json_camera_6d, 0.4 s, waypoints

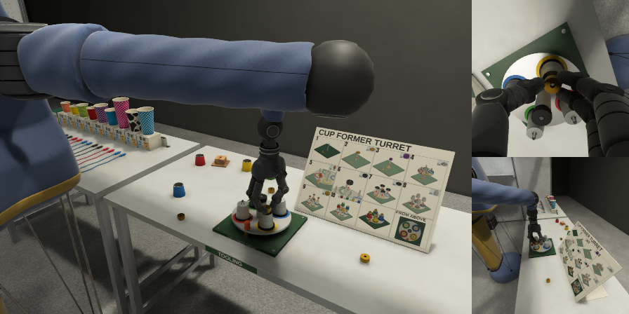R 103 155 1093, 2 92 40, -92 17 -36, 17, tips 0 -20 176, 15 19 178, -15 20 178. Base. Camera 710, -2 -91 -40
{"arm": {"position": [0.103, 0.155, 1.093], "rotation": [0.403, 0.363, -0.840, -0.915, 0.175, -0.363], "gripper": 0.017, "thumb": [0.000, -0.020, 0.176], "index": [0.015, 0.019, 0.178], "middle": [-0.015, 0.020, 0.178]}, "base": [0.000, 0.000, 0.000]}

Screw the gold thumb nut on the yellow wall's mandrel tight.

{"arm": {"position": [0.103, 0.155, 1.091], "rotation": [-0.365, 0.381, -0.849, -0.931, -0.130, 0.342], "gripper": 0.003, "thumb": [0.000, -0.009, 0.172], "index": [0.015, 0.013, 0.176], "middle": [-0.015, 0.010, 0.175]}, "base": [0.000, 0.000, 0.000]}
